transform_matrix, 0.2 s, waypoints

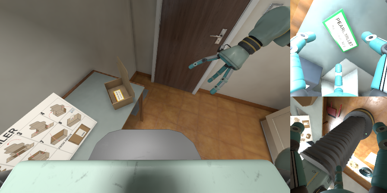R 418 -271 363, -10 53 -84, -58 -72 -39, 142, tips 0 -82 147, 71 41 147, -71 41 147. L -22 753 88, 0 0 -100, 66 75 0, 103, tips 0 60 147, 51 -30 147, -51 -30 147. Base. Head 0 54. Camera 96 1 667, 59 0 -81, 0 -100 0
right matrix: 0.808 -0.580 -0.099 0.418 -0.449 -0.716 0.535 -0.271 -0.381 -0.388 -0.839 0.363; gripper: 0.142; thumb: 0.000 -0.082 0.147; index: 0.071 0.041 0.147; middle: -0.071 0.041 0.147
left matrix: -0.748 0.664 0.000 -0.022 0.664 0.748 -0.002 0.753 -0.001 -0.002 -1.000 0.088; gripper: 0.103; thumb: 0.000 0.060 0.147; index: 0.051 -0.030 0.147; middle: -0.051 -0.030 0.147
base: 0.000 0.000 0.000
head: -0.004 0.937

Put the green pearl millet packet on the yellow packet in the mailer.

right matrix: 0.808 -0.580 -0.099 0.418 -0.448 -0.716 0.535 -0.271 -0.382 -0.388 -0.839 0.363; index: 0.070 0.040 0.147
left matrix: -0.749 0.663 0.002 -0.023 0.663 0.749 -0.002 0.753 -0.003 0.000 -1.000 0.052; thumb: 0.000 0.059 0.147; index: 0.051 -0.029 0.146
head: -0.006 0.936
